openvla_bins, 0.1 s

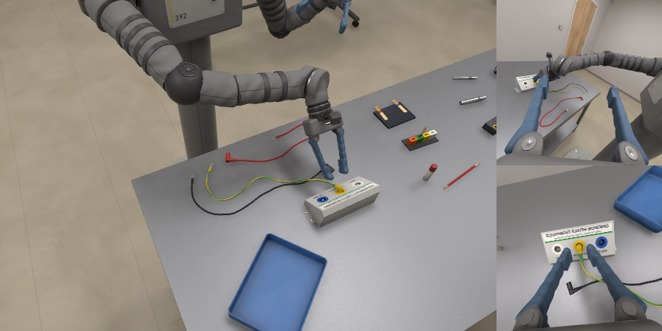R 243 17 1018, 29 94 19, -90 34 -28, 32. L 213 -431 1070, -45 76 -47, -88 -46 11, 124. Camera 915, 2 -60 -80

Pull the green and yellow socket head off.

130 134 130 128 128 128 66 128 128 128 128 128 128 255
